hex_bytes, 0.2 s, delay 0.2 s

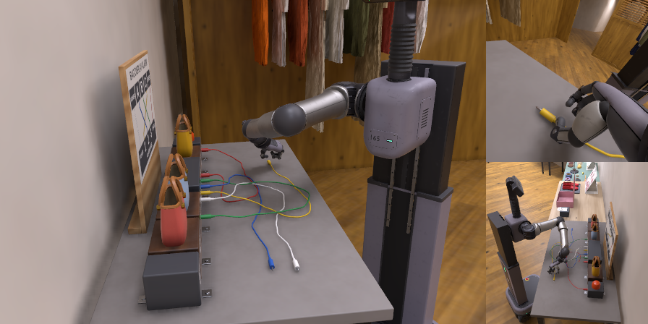R 87 529 1461, -12 87 47, 97 0 25, 13, tips 14 21 91, 14 57 92, 6 36 63, -8 34 56. Base. Camera 562, -1 35 94, 100 4 0

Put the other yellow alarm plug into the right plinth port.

7CF7FE866800800800D77800800800800800800800800800800800800800800800
